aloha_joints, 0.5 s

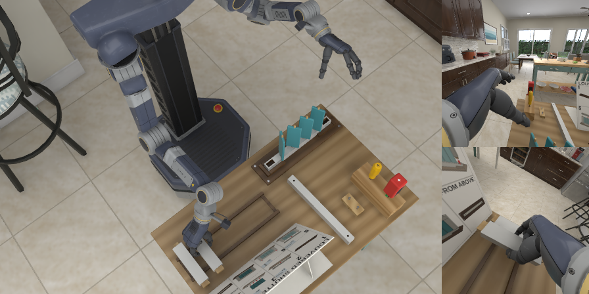R joints 15 33 -20 63 -27 -80 96, 599 -348 75, 27 1 -96, 7 -100 2, 20, tips 17 23 124, 14 72 125, 6 44 63, -10 41 57, -21 41 52. L joints 94 34 -66 120 53 -53 30, 499 322 363, 63 -46 -63, -77 -45 -44, 96, tips 15 12 123, 21 -106 124, 4 -106 125, -13 -107 122, -28 -104 102. Torso joints 611. Base. Camera 1029 -437 1779, -37 20 -91, 62 78 -8
[1.640, 0.589, -1.144, 2.095, 0.932, -0.917, 0.527, 1.00, 0.015, 0.012, 0.123, 0.021, -0.106, 0.124, 0.004, -0.106, 0.125, -0.013, -0.107, 0.122, -0.028, -0.104, 0.102, 0.266, 0.576, -0.355, 1.094, -0.475, -1.389, 1.676, 0.21, 0.017, 0.023, 0.124, 0.014, 0.072, 0.125, 0.006, 0.044, 0.063, -0.010, 0.041, 0.057, -0.021, 0.041, 0.052, 0.611, 0.000, 0.000, 0.000]

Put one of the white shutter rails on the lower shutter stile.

[1.640, 0.589, -1.143, 2.095, 0.932, -0.918, 0.528, 1.00, 0.015, 0.012, 0.123, 0.021, -0.106, 0.124, 0.004, -0.106, 0.125, -0.013, -0.107, 0.122, -0.028, -0.104, 0.102, 0.256, 0.435, -0.516, 1.321, -0.573, -1.363, 1.516, 0.06, 0.017, 0.045, 0.118, 0.018, 0.050, 0.119, 0.006, 0.045, 0.063, -0.010, 0.043, 0.056, -0.021, 0.042, 0.051, 0.611, 0.000, 0.000, 0.000]
